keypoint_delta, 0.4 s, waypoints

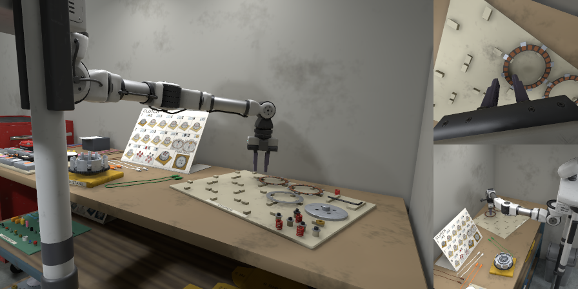R 177 237 1027, -1 100 1, 100 1 -4, 28. Base. Camera 299, 1 14 99, 100 -4 0

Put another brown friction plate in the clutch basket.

R495536501503502498503500499 B500500500
